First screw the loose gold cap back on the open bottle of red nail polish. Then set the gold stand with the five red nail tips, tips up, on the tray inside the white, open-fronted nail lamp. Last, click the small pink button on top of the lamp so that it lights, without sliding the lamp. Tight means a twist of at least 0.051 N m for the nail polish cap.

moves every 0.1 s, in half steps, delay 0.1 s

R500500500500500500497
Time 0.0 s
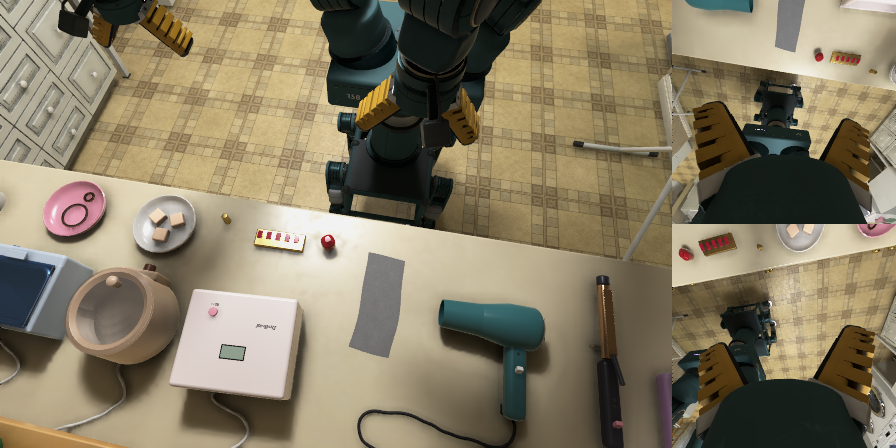C567 R423609374500600500402500520087e459557450 L520604327500600500402500520087e575563392

R501510496500494500500
R502524489500484500493
R506540481500472500500
R507548477500466500495
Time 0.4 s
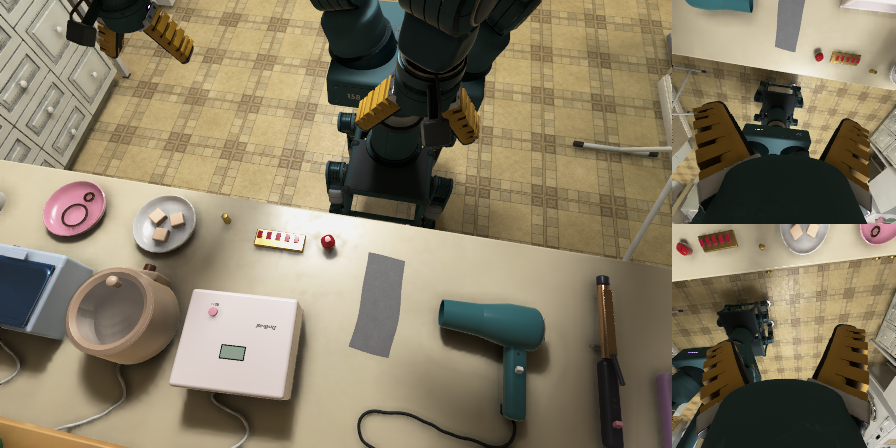C567 R423613372500600500401500512081e459557449 L520604327500600500402500520087e575563392

R506552475500462500500
R508554474500462500495
R507556472500462500500
R507556472500462500495
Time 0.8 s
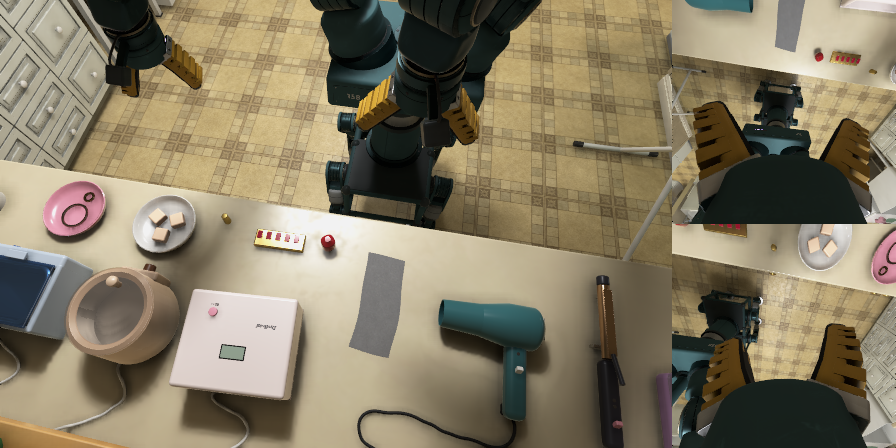C567 R425624367500600500401500484072e457559444 L520604327500600500402500520087e575563392

R506556475498462501500
R506554475498462501495
R506554475500462500500
R506554475500462500494
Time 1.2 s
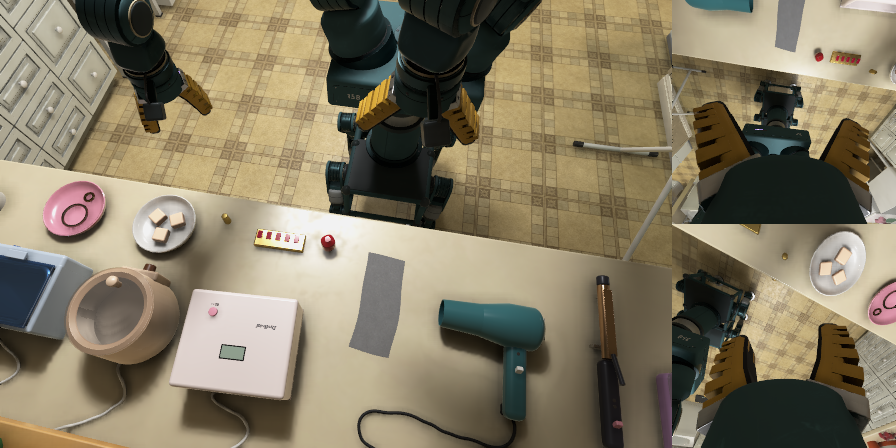C567 R426636361500600500410500456064e455561437 L520604327500600500402500520087e575563392

R508554474500462500500
R508552474498464501495
R508554474498462501500
R506556475500462500494
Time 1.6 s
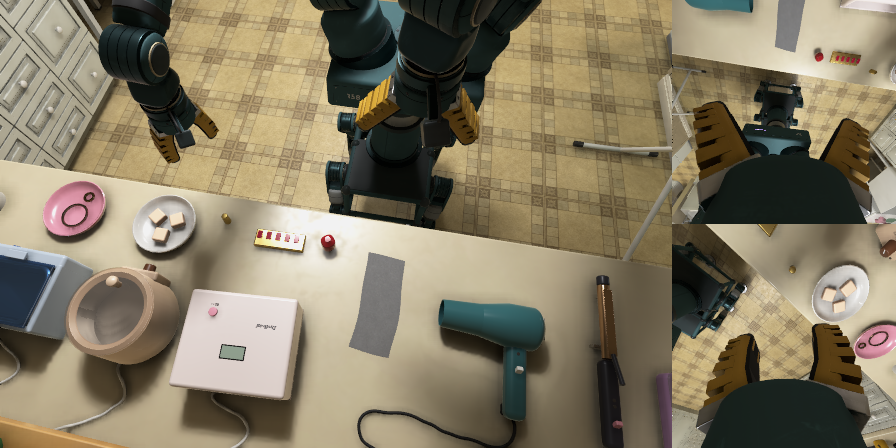C567 R428648355500600500426500433056e452565430 L520604327500600500402500520087e575563392

R506556475500462500500
R508556474500462500495
R508554474500462500500
R505554473498462501494
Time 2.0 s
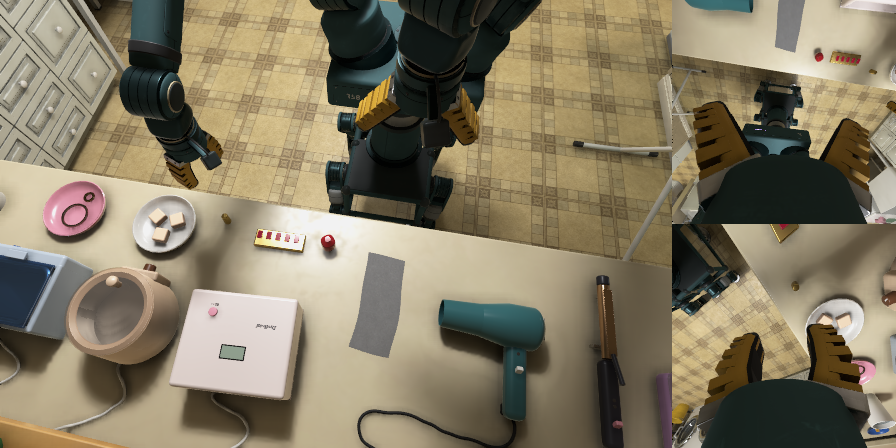C567 R429660350500600501448501415048e449570422 L520604327500600500402500520087e575563392

R505554473498462501500
R506554475500462500495
R507558477500462500500
R507564477500464500500
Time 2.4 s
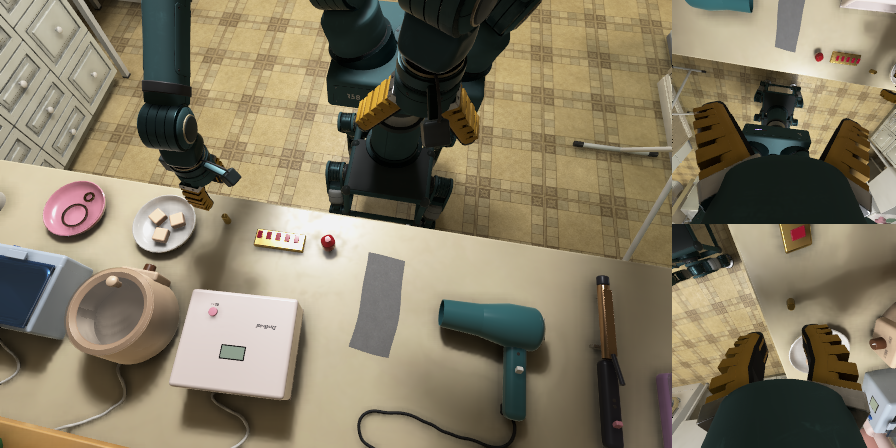C567 R431672344500600500475500403040e446576414 L520604327500600500402500520087e575563392

R505562483498470501500
R502560493498478501500
R499540498500488500500
R500518500500496500500
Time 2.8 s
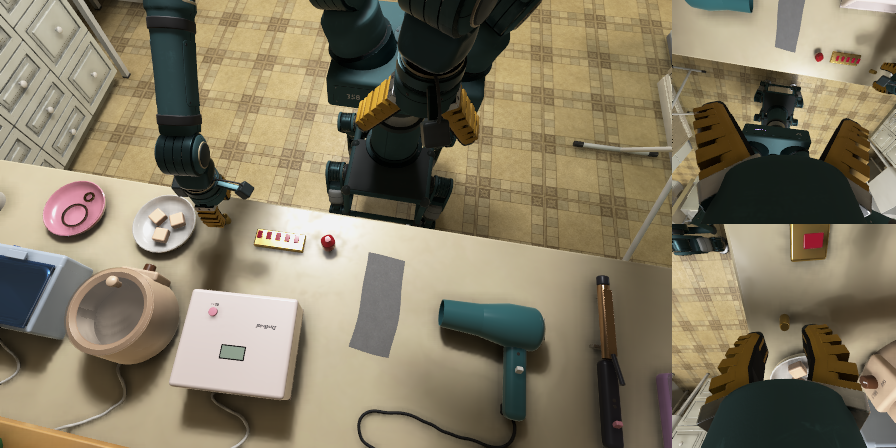C567 R431685341500600500494500400040e443584408 L520604327500600500402500520087e575563392

hold
hold
R500502500
R500520500
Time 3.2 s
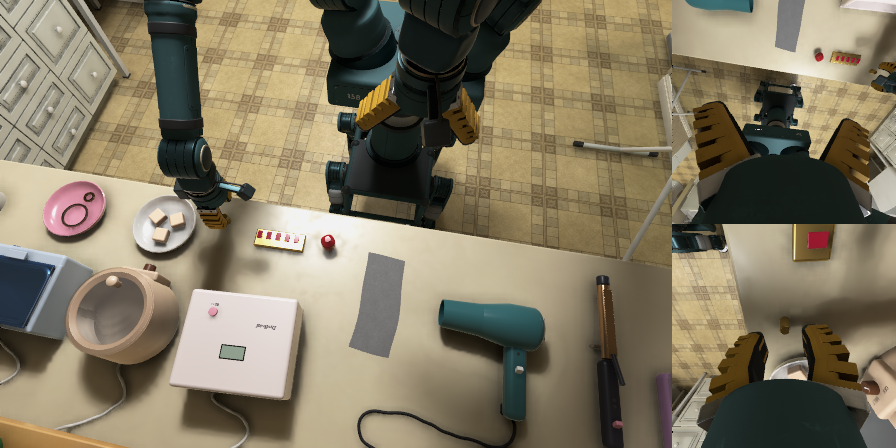C567 R431686341500600500495500400040e442585407 L520604327500600500402500520087e575563392

R501540502
R501548502
R500544500
R500524500
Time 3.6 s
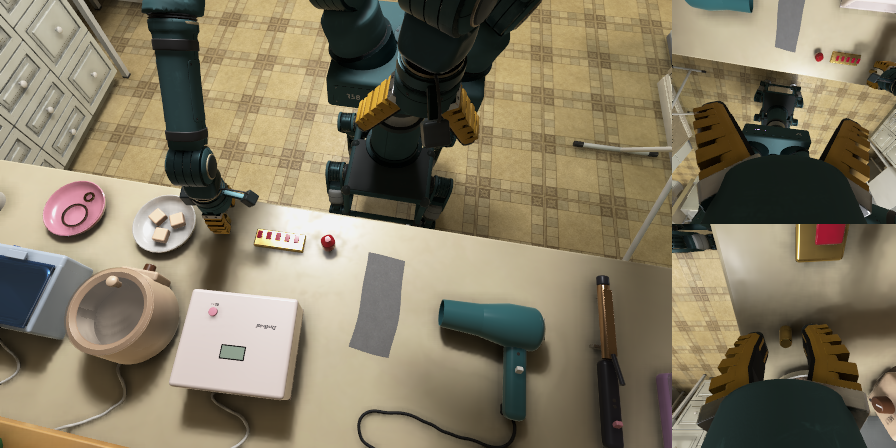C567 R431694341500600500495500400040e441588404 L520604327500600500402500520087e575563392

R500508500
R500500500
R500500500500500500460
hold
hold
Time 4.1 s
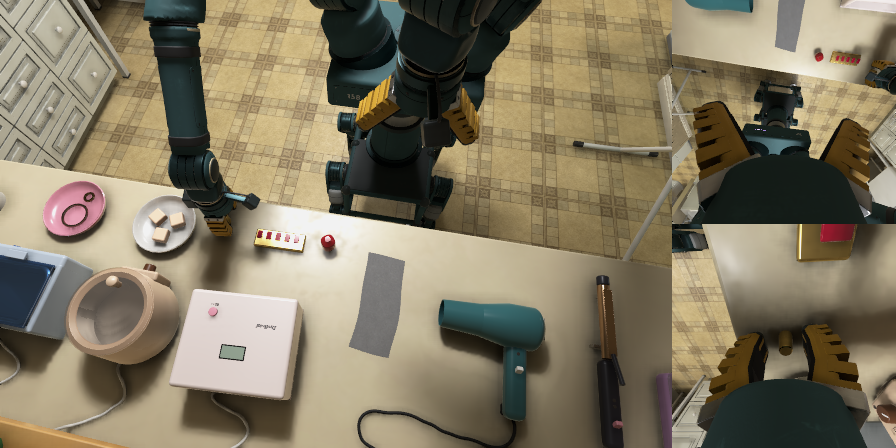C567 R431696341500600500495500400040e441590403 L520604327500600500402500520087e575563392

hold
hold
hold
hold
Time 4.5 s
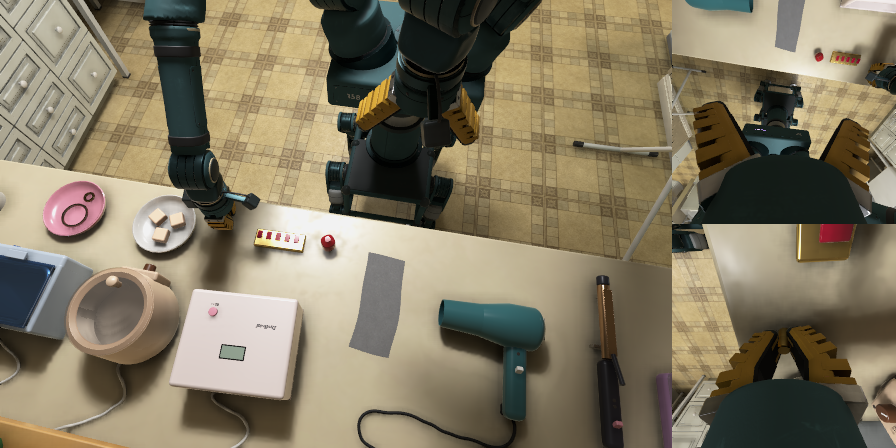C567 R431696341500600500495500400007e441590403 L520604327500600500402500520087e575563392

hold
R500472500
R502442499500498500500
R520422495500492500500
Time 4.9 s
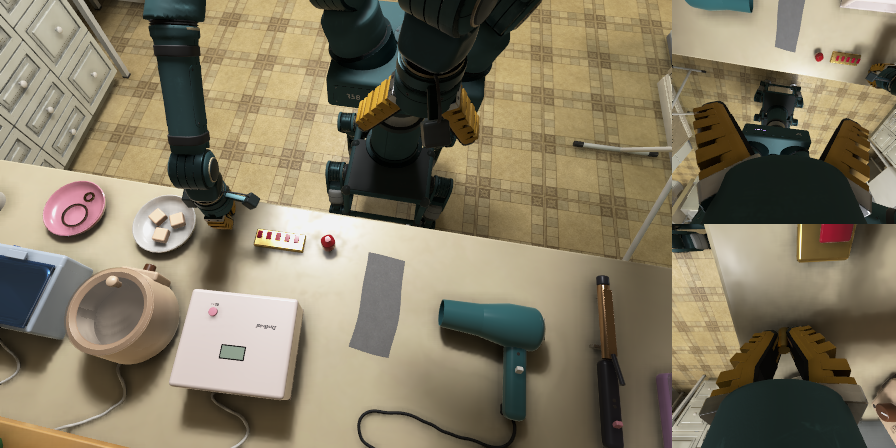C567 R431694341500600500495500400007e441589404 L520604327500600500402500520087e575563392

R539428491500484500500
R561456481500474500500
R579486477502464499500
R591500475502460499500
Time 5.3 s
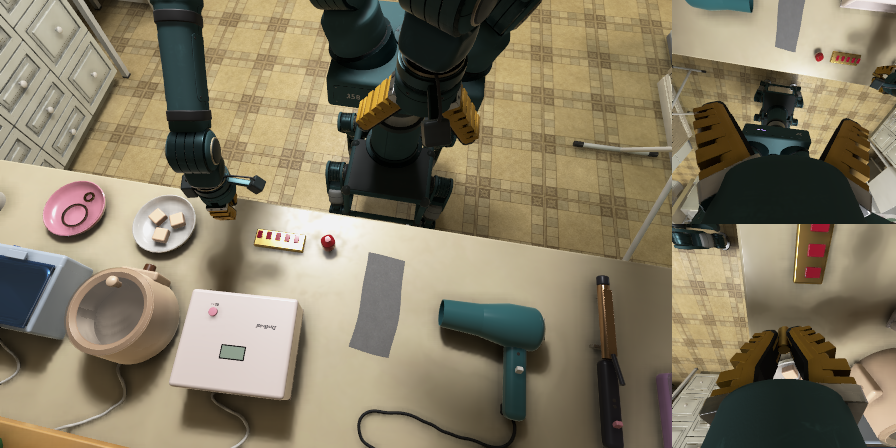C567 R439680339500600499507499400007e445582408 L520604327500600500402500520087e575563392

R590500473500460500500
R591500475500460500500
R587502476499462498500
R591502475499460498500
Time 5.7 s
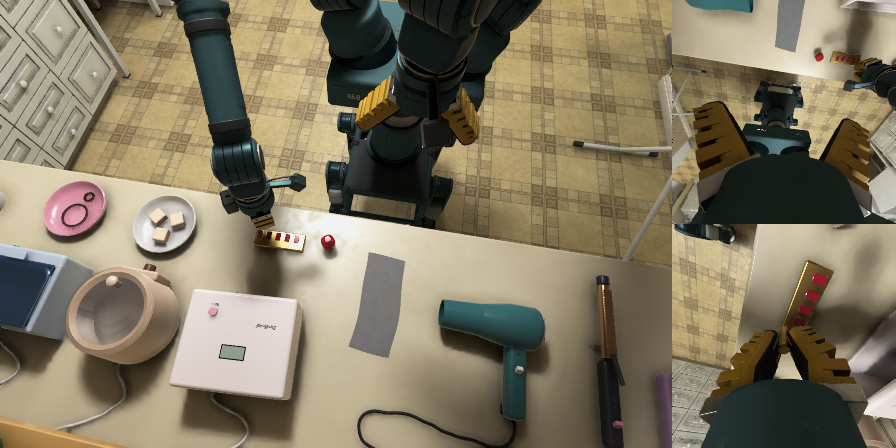C567 R458680334500600500535500407007e450582402 L520604327500600500402500520087e574563392

R588500473500462500500
R589500475500462500500
R583502475498464501500
R566506481500472500500
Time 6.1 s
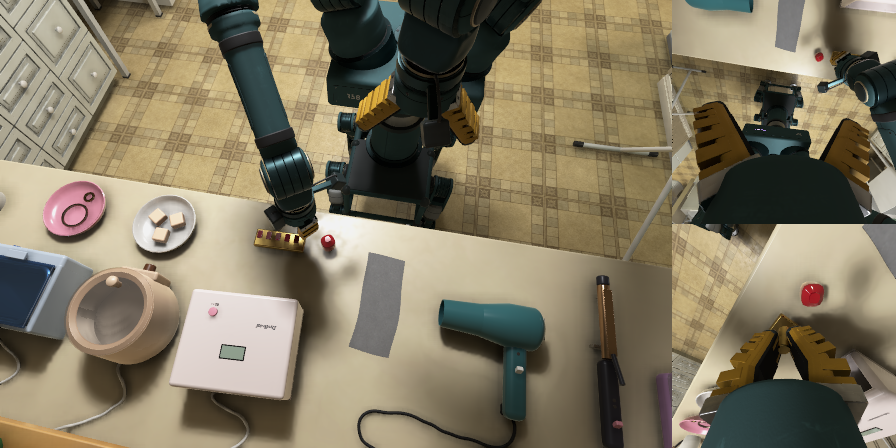C567 R478680328500600500561500421007e457584395 L520604327500600500402500520087e574563392

R545510489500480500500
R523508494
R508504497499496498500
hold
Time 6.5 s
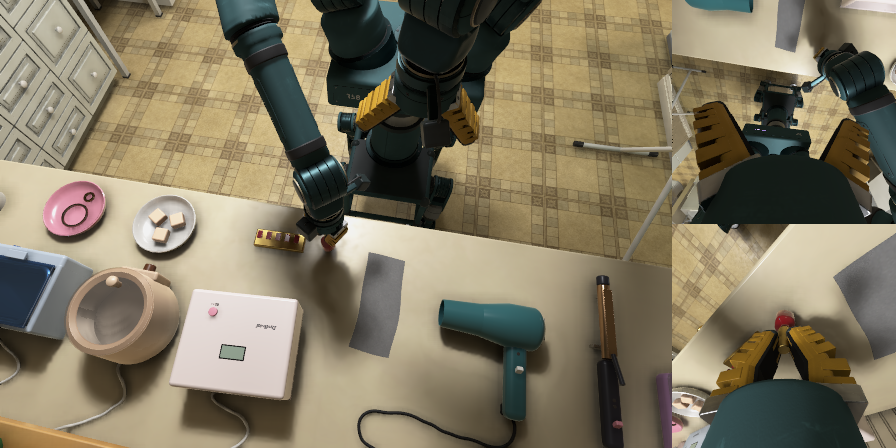C567 R488682325500600500573500432007e461587391 L520604327500600500402500520087e574563392

hold
hold
R500504500
R497510499
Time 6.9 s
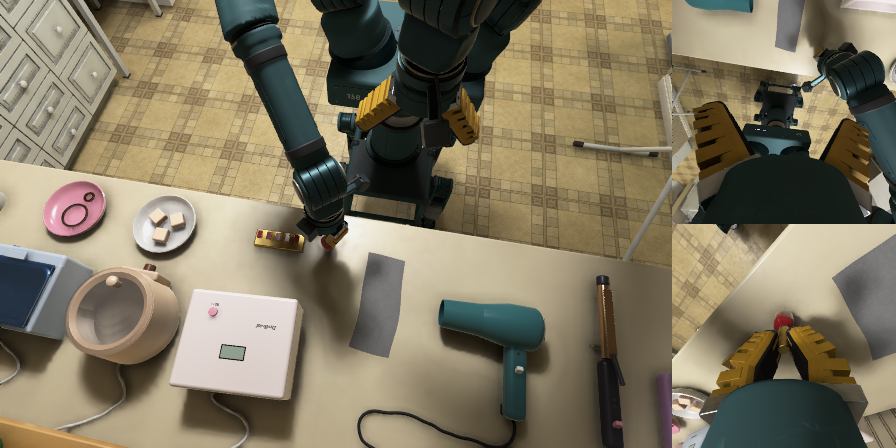C567 R488682325500600500573500432007e460587391 L520604327500600500402500520087e575563392

R497512499
R499512498
R500512500
R500512500
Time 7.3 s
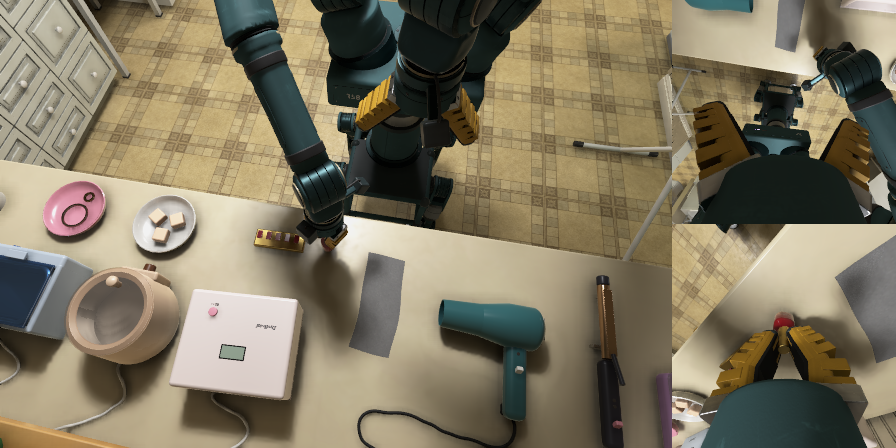C567 R488684325500600500573500432007e460588390 L520604327500600500402500520087e575563392

R500512500
R500500500
hold
hold
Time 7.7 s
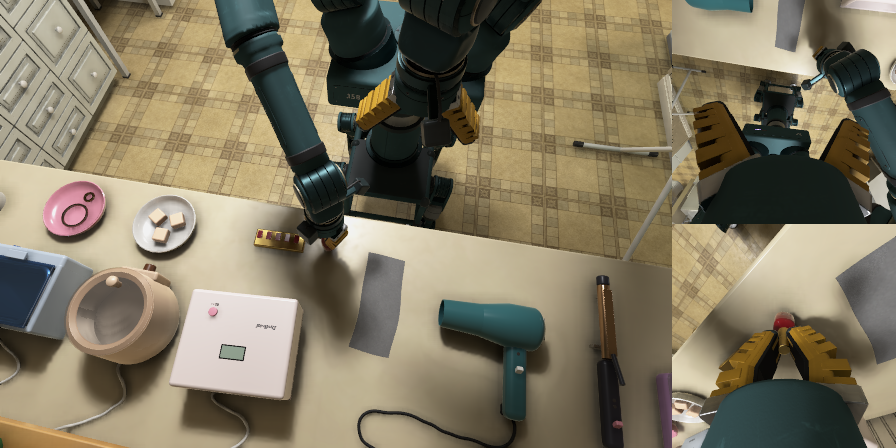C567 R488684325500600500573500432007e460588389 L520604327500600500402500520087e575563392

hold
hold
hold
R500502500501524502500 L504512499492506501500
R500506500501550502500 L508524499482514504495
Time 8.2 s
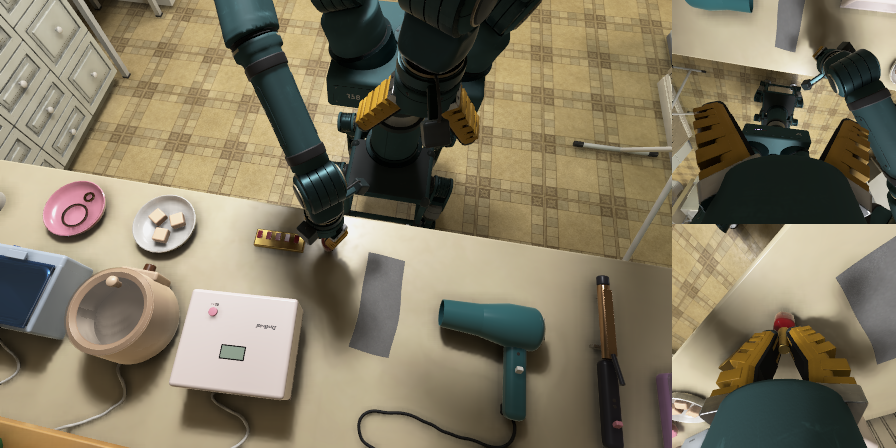C567 R488685325500600500573500432007e460588389 L520604327500600500402500520087e575563392

R500506500500570500500 L513534500477520506500
R500506500500584500500 L513538500474522509491
R500506500500594500500 L513542500472524510500
R500506500500596500500 L515542499470524512496
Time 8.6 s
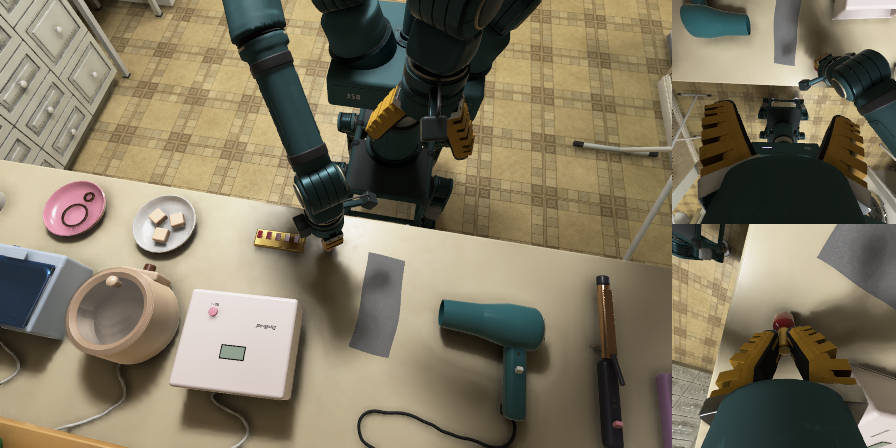C567 R488685325500600500534500406007e464587389 L522611327495599485405500532079e582559397

R498506501500596500500 L515542499473524514500
R500506500500596500500 L514542497473524514496
R500504500500594500500 L512540498474524516500
R500504500500594500500 L513542500474524517496
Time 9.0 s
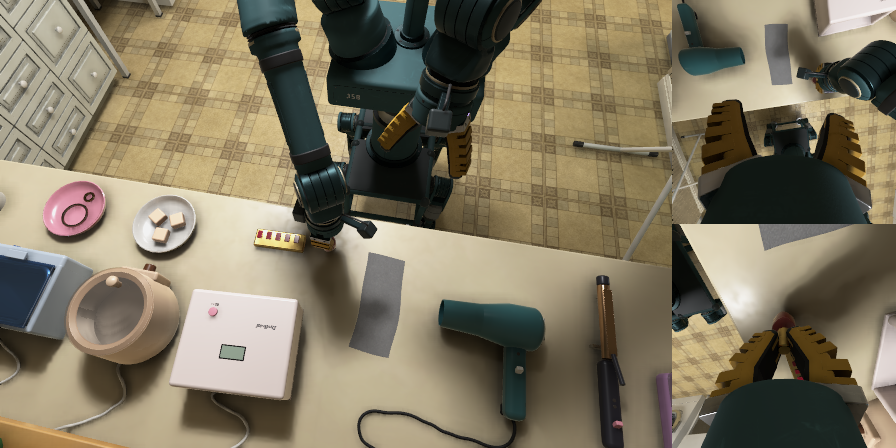C567 R488685325500600500465500406007e470584389 L525620327481592467413500549072e591557404

R500506500500594500500 L515542499474524517500
R500506500500594500500 L515546499477524519495
R500506500500594500500 L512548498478524521500
R498504501500592500500 L512548498478524521496
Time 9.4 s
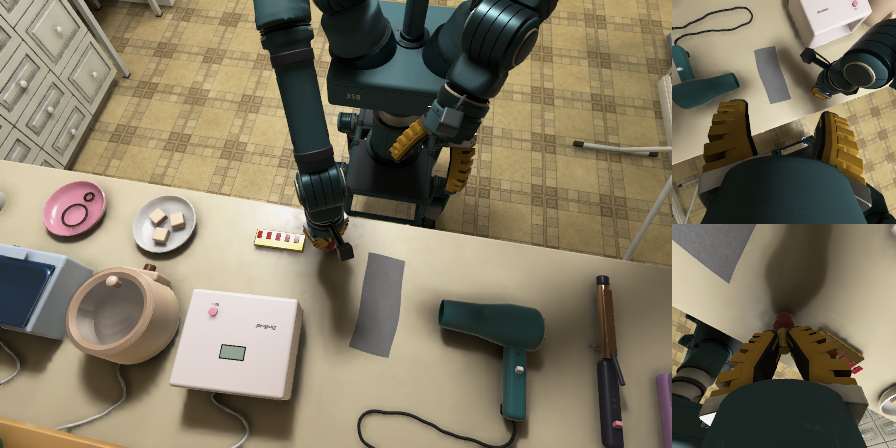C567 R488685325500600499413500450007e477582389 L528629327463582455423500564066e598557407

R498504501500576500500 L512540498483518517500
R500504500500558500500 L510532499488514515500
R500506500500548500500 L506526500491512512500
R500504500500546500500 L508526499491512512496
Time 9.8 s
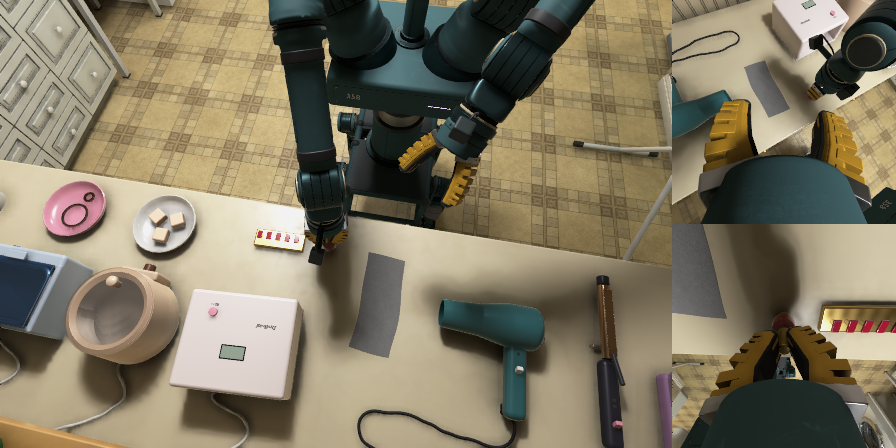C567 R488685325500600499400500504007e482581389 L531638327447570452433500574063e605559404

R498504501500546500500 L506530500491512512500
R498504501500548500500 L508532497489512512500
R498506501500552500500 L508532499490514514500
R500506500502556499500 L510534499491514516495
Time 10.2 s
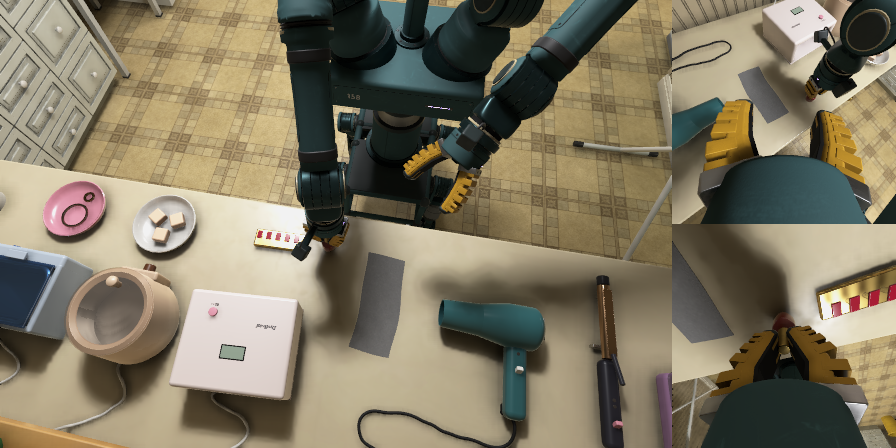C567 R488685325500600499407500538007e486580388 L532644327437562452440500580060e615567396

R500506500502570499500 L512546498488518519500
R498506501500584500500 L515556499485522524496
R500506500501588502500 L516556499486522526500
R500506500501584502500 L516552499488522525496
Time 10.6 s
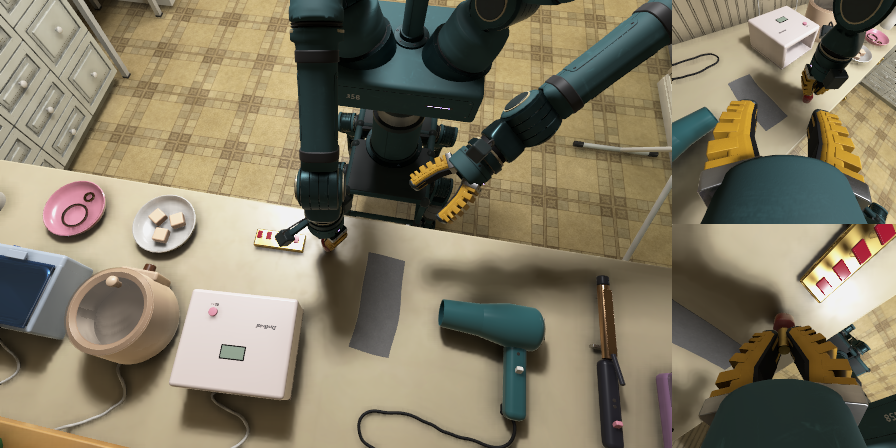C567 R488685325500600499438500578007e492580388 L535654327423548457451500587054e634587385

R498504501500578500500 L508552499489520523500
R498504501500574500500 L505554496493516522500
R498506501500570500500 L499554496494514519500
R500506500500564500500 L487550494496510512500
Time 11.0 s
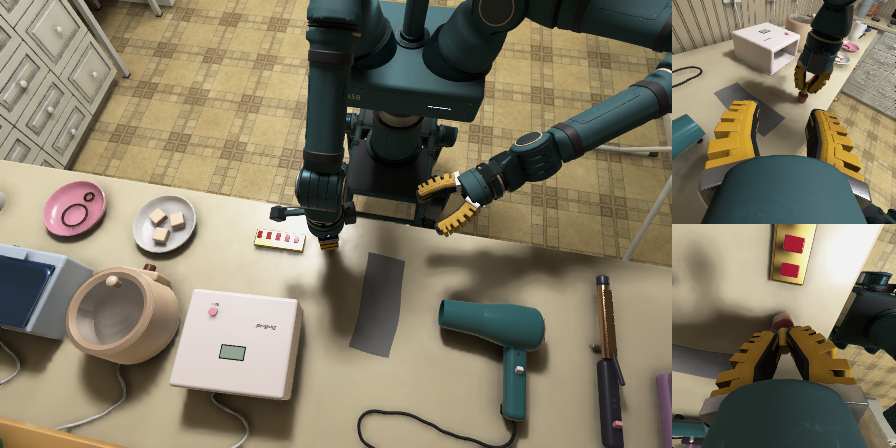C567 R488685325499600500491500600007e499581387 L537665326411530465464500593051e652624380

R501504502500556500500 L478544493
R498504501500532500500 L482526496
L494510500500500500500
hold
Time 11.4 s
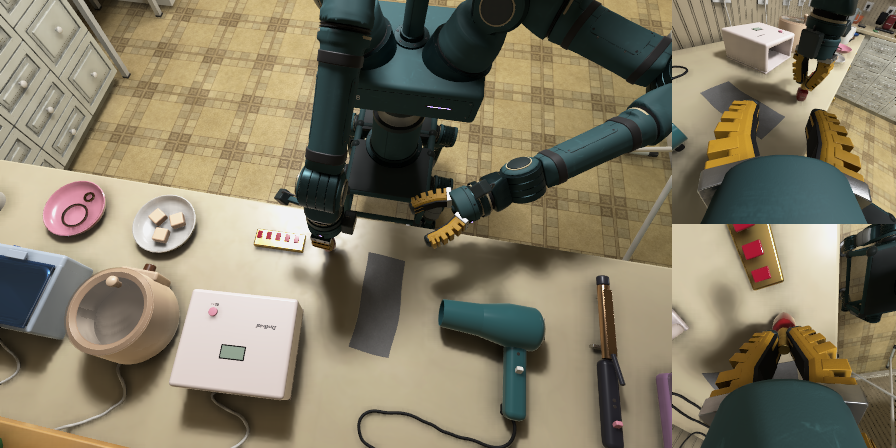C567 R488685325499600500528500596007e503581387 L534674325408525469468500595051e652642378

hold
R500476500500502500500
R501448502500504500500
R508426499500506500500
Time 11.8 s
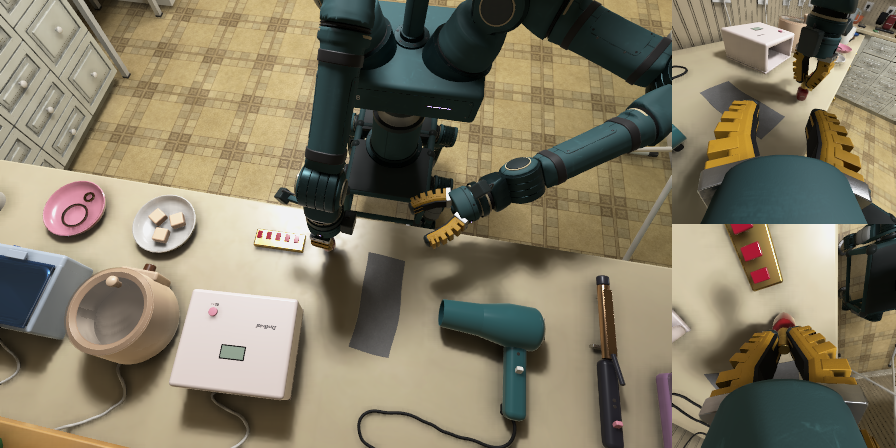C567 R488684325499600500529500596007e503580388 L534674325408525469468500595051e652642378

R520424497502506499500
R551444489502506499500
R581472482500508500500 L497502497
R603490479501508502500 L477506489
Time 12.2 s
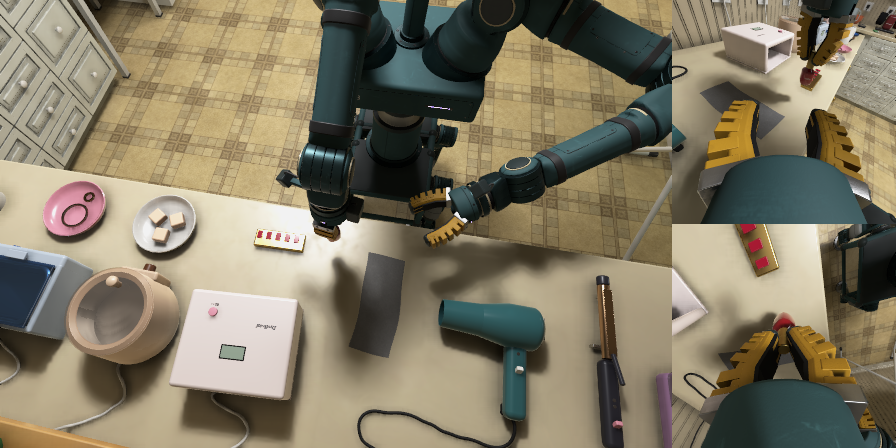C567 R493669324500600500534500594007e506575394 L534674325408525469468500595051e652642378

R601498480500506500500 L454512482
R581502482500504500500 L438516481
R559500488500504500500 L438516479
R534500494 L447514482
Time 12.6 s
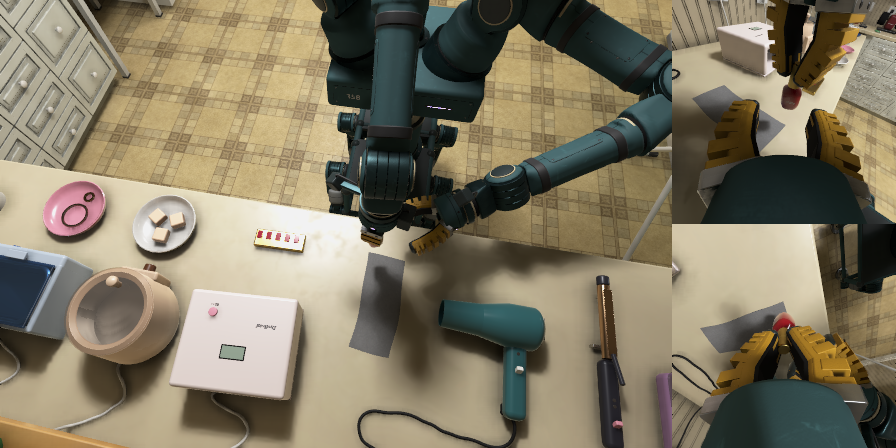C567 R513668320499600500538500592007e518578394 L526676322408524469468500595051e645641371

L460510489500500500460
R498500501499500498500 L479506495500500500460
L493502498500500500460
hold
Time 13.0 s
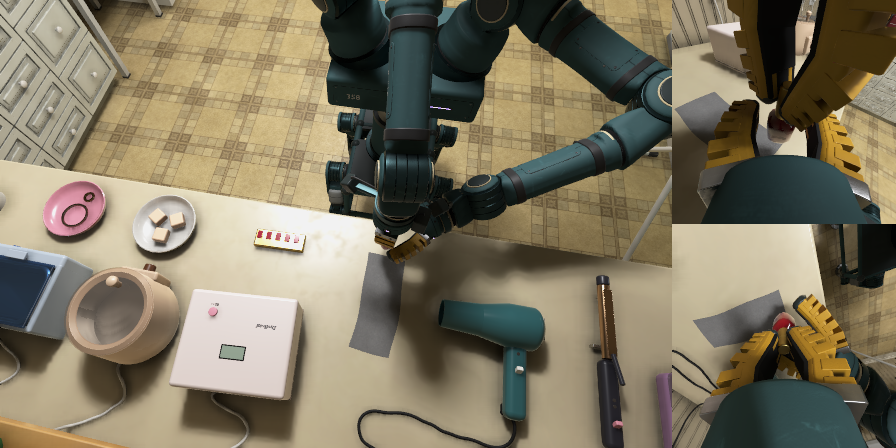C567 R517668319499600500539500592007e520579393 L517678319408524469468500595051e637641364

R502500499 L502500499500500500465
hold
hold
hold
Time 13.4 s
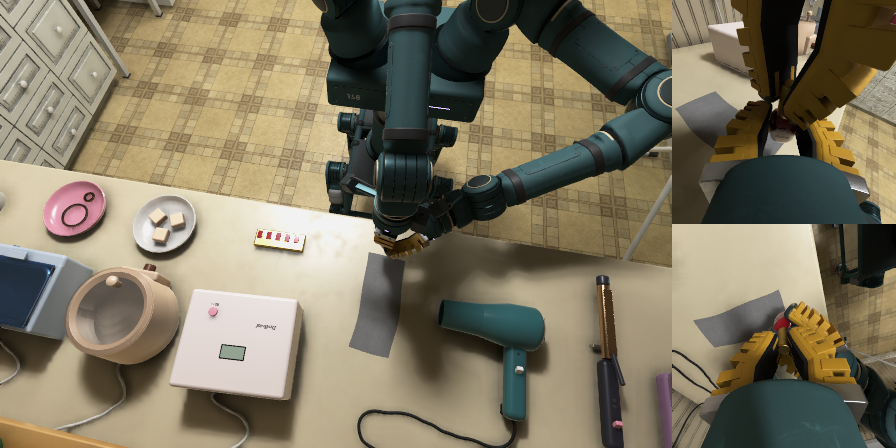C567 R517668319499600500539500592006e520579393 L517678319408524469468500595026e637641364

R500500500
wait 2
R500500500500514500500
R500500500500528500500
R502500499500540500500
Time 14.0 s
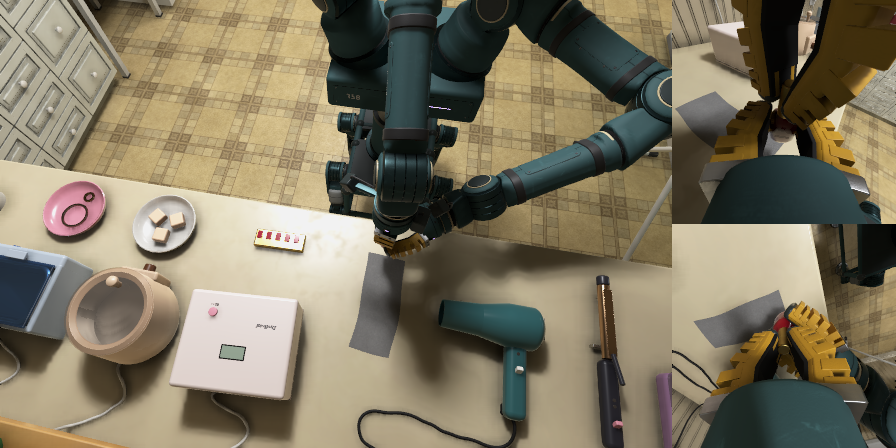C567 R517668319499600500542500591006e520579393 L517678319408524469468500595026e637641364

R502500499500548500500
R502500499498552501500
R500500500498550501500 L498500501
R500498500500544500500
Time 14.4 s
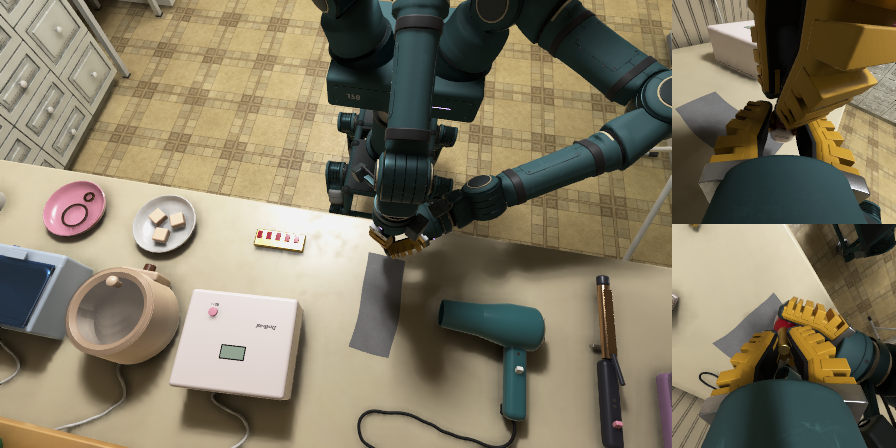C567 R517668319499600500570500572007e524580394 L517678319408524469468500595026e637641364

R500500500500538500500
R502500499499528498500
R502500499500520500500
R500498500500512500500
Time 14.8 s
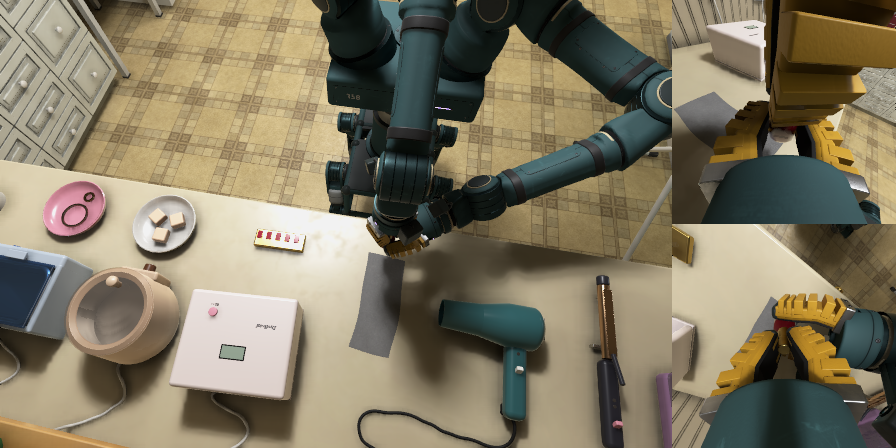C567 R517668319499600500587500550007e526582394 L517678319408524470469500595026e637642364

hold
hold
hold
R502500499 L500500500500498500532
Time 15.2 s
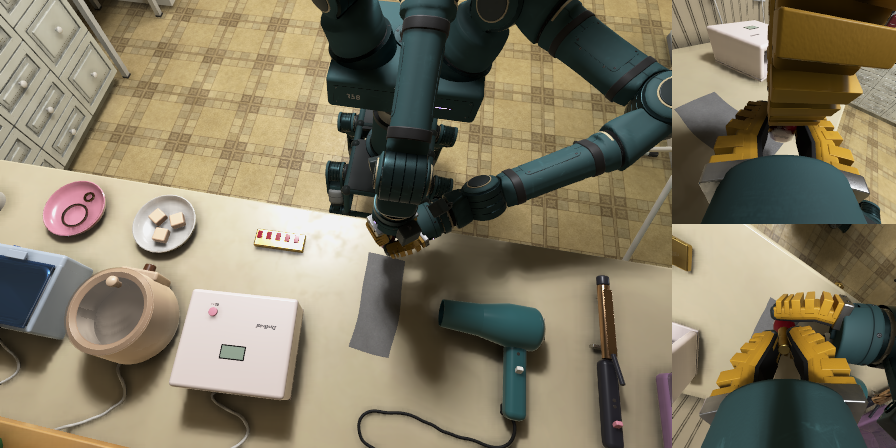C567 R517668319499600500589500546007e527582394 L517678319408524469469500595025e637641364

hold
hold
hold
L499500498
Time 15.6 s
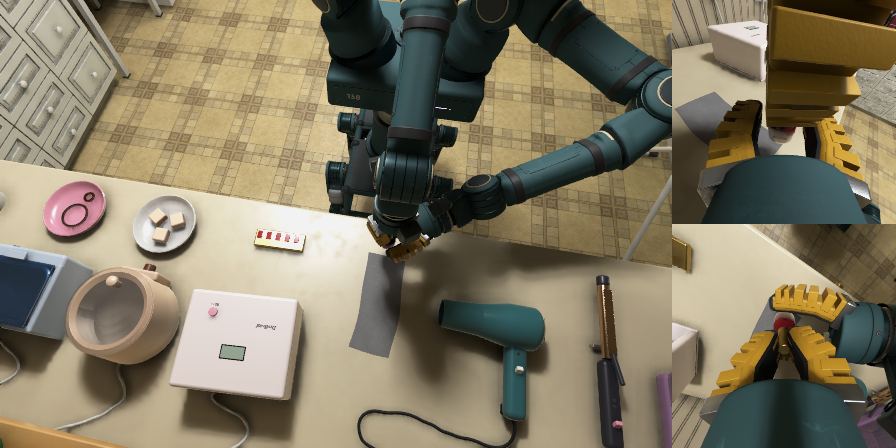C567 R518668319499600500589500545007e527582394 L517678320408524469468500595053e637641364

hold
hold
hold
L524494509
R494500502 L550488516
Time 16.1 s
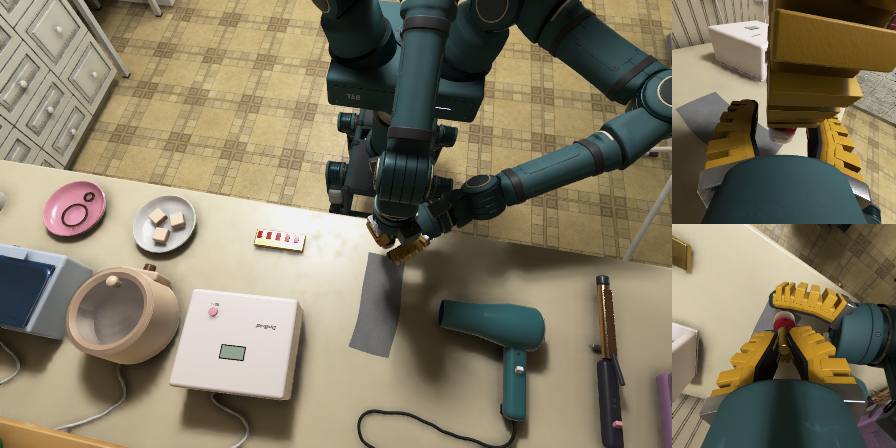C567 R518668319499600500589500545007e527582394 L517678319408524469468500595053e637641364

R473500507 L570480520
R447498512 L577478520
R421500515 L582478516
R405502518 L583476513500502500500e566542579
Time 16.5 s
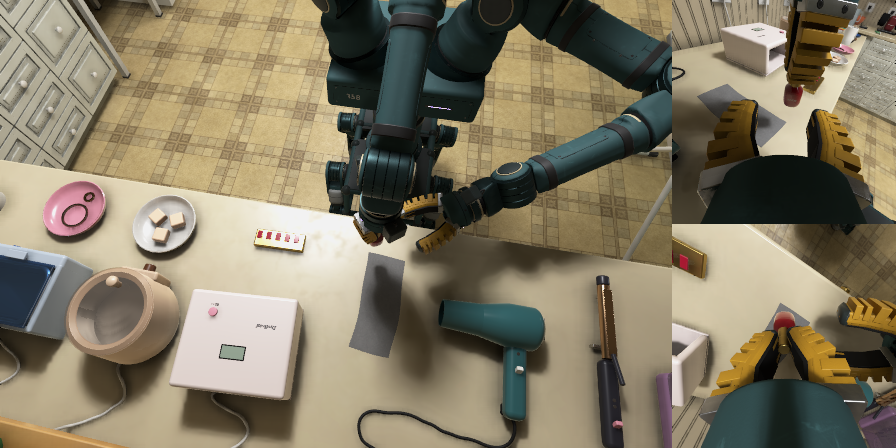C567 R510668321499600500589500545007e524580394 L533674324408524469468500595053e649642374

R405506518e458488496 L568480508
R411514518 L550486504
R439534513 L526492502
R470552506
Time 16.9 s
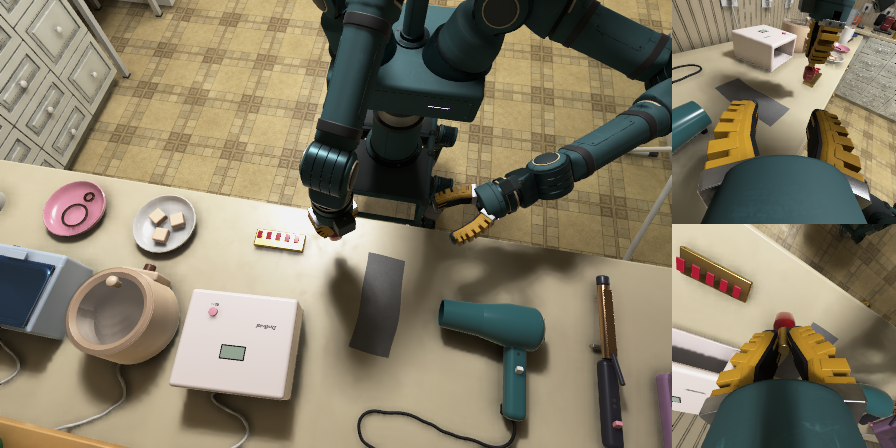C567 R490671325500600500589500545007e515578393 L546670325408524469468500595053e659648388

R490560501
R498558501
R500544500
R501532502500500500530
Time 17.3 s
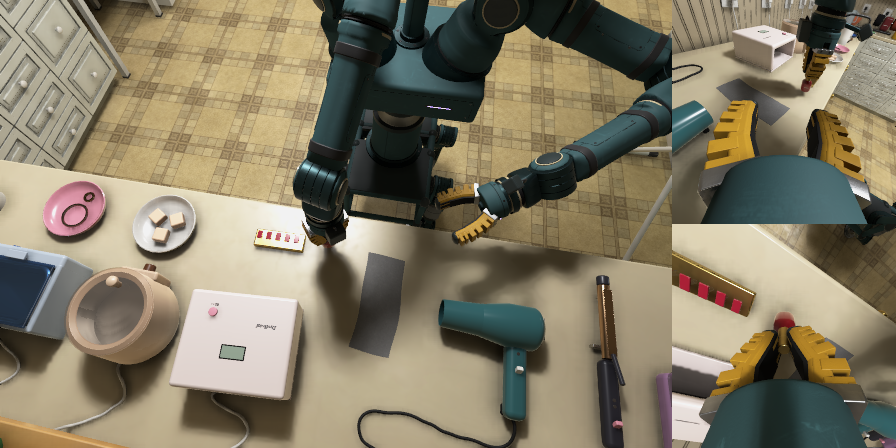C567 R488683325499600501589500545007e513582388 L546670325408524469468500595053e660649389

hold
R500504500
hold
hold
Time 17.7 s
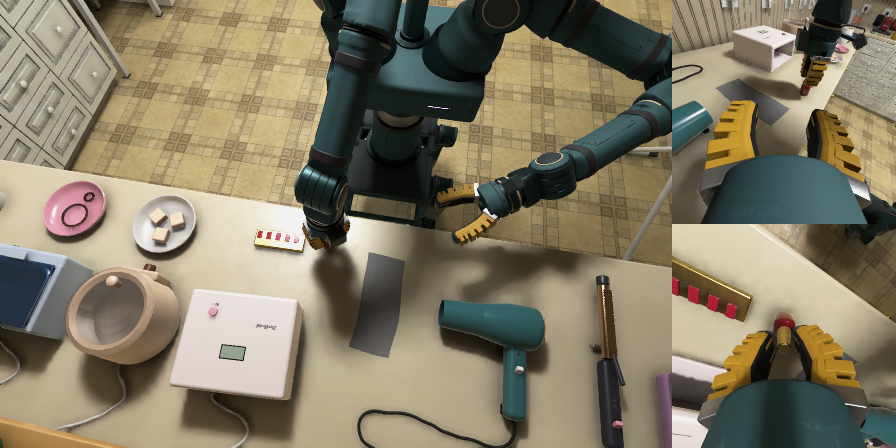C567 R488686325499600501589500545034e513584386 L546670325408524469468500595053e660649389

hold
hold
hold
R500472500 L504498499
R500444500500498500500 L510494499501500497500
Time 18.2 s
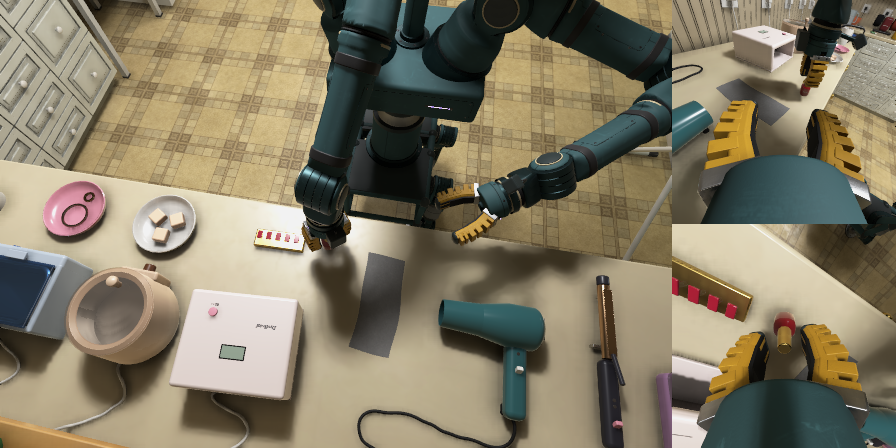C567 R488686325499600501589500545037e513584386 L546670325408524469468500595053e660649389

R496434501503484501500 L515492499502500495500
R491444503506468504503 L514490497502500493500
R484468503508456506500 L515490495502500493500
R482490504509446507504 L518490496502500495500
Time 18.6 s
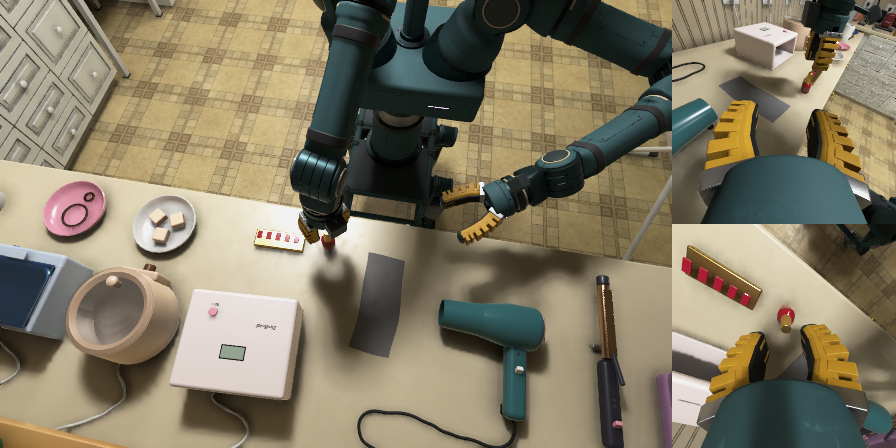C567 R487674325498600502583501555037e512579391 L549668325409527469468500595053e661646390

R481502507510440509500 L522488497502500493500
R481504507508438510500 L523486494502500493500
R480502505508440512500 L523484494504500492500
R482502504507442513503 L524486496504500492500
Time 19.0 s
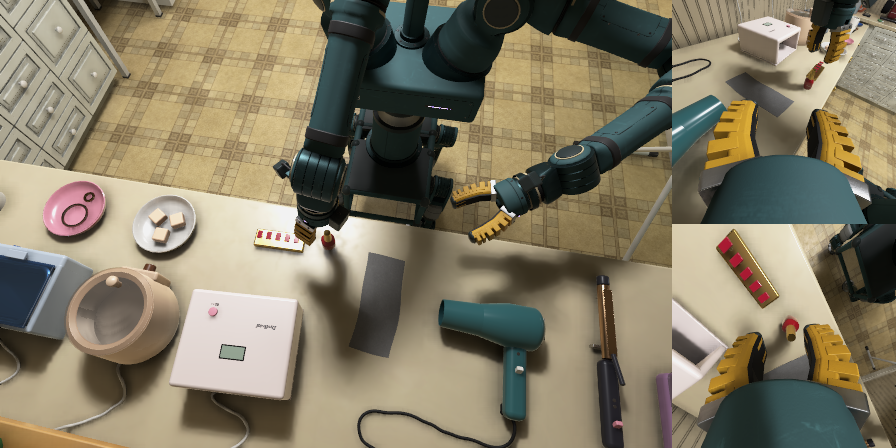C567 R483673327490599506552501585043e509578391 L553666324410532470468500595053e662641392

R482502504504440511500 L526486495501500491500
R481502507502440512500 L526486495501500491503
R481502507500442513500 L523486494504500492500
R484502503500440513503 L523484494504500492500
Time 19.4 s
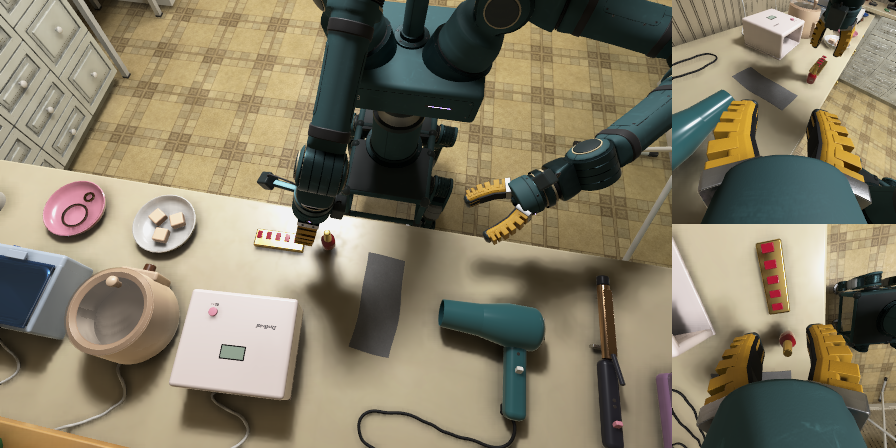C567 R478673328477597501505500600047e507575394 L559662323413539471468500595053e663635395

R482502504498440513500 L524484496503500490500
R480504505496440514500 L524484496503500490500
R481502507496442512500 L524486496504500492500
R483502506495442510503 L525486493504500492500
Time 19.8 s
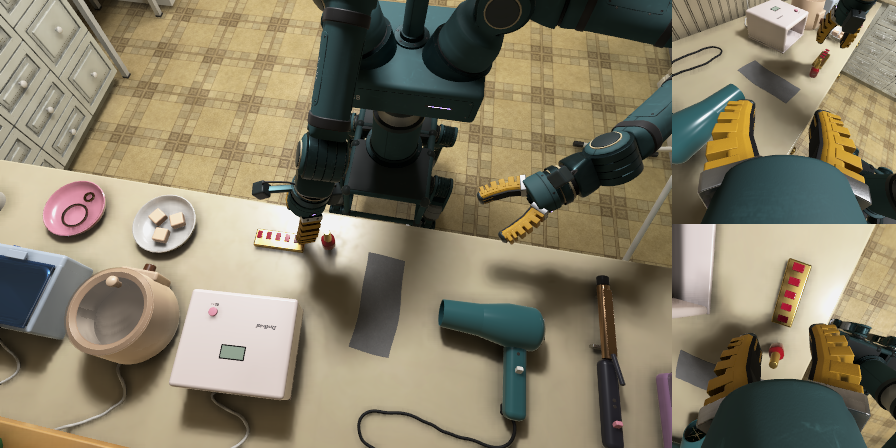C567 R475674329471595489466500594052e506573396 L564659322415545471468500595057e664630396

R482502504493440511500 L525486493501500491500
R480504503491440510500 L524484496501500491500
R480506503490440508500 L524484496504500492500
R480508503490440508500 L523486494504500492500
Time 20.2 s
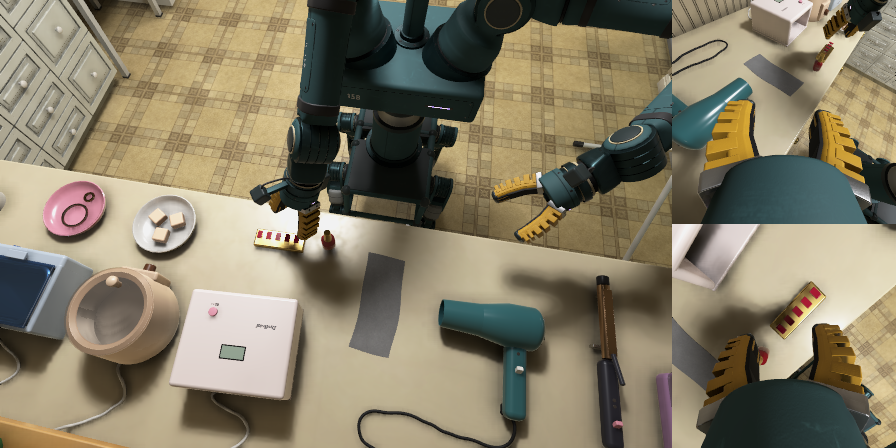C567 R471674329472592472428500570056e500569400 L569656321418550472468500595057e664626398

R482508502489440506500 L525486493503500490500
R481510500489440504500 L524486496503500490500
R479512501489440504500 L524484496504500492500
R479512501488444502500 L521486495502500493503
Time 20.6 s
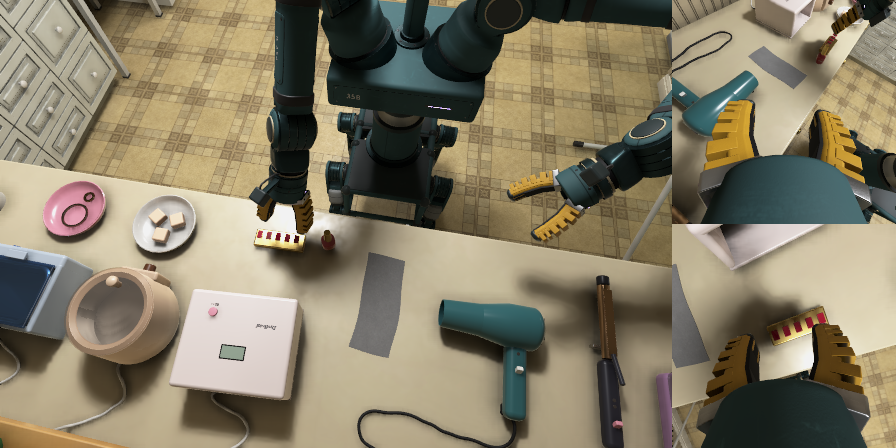C567 R467676330485588455405500531056e486567403 L575653320422556473468500595057e664621400

R484508501489452500500 L518490496502500493500
R487506500493462498500 L512492498
R489506500494468500500 L510494499501500497500
R489506500494470500500 L509496497501500497500
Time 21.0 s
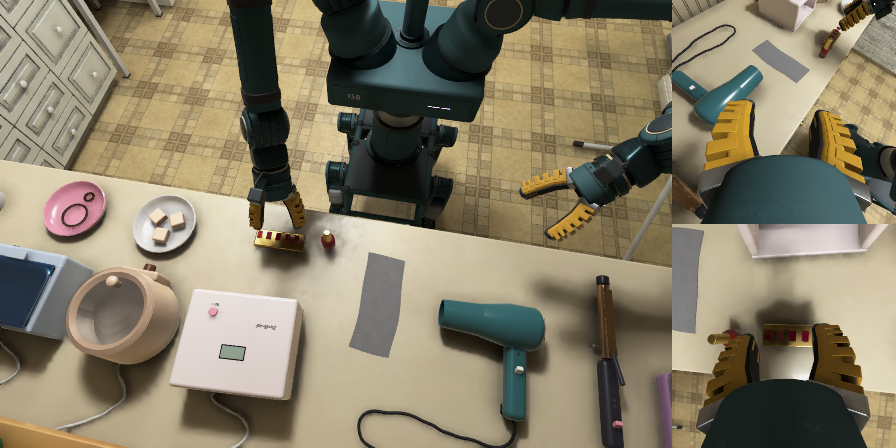C567 R464678330502584446400500496056e466570407 L578650319424560474468500595061e663618401

R492506501495472498500 L508494497501500497500
R490506501495474498500 L506494498501500497500
R490506501495474498500 L506496498
R494506500495474498500 L508498497501500497497
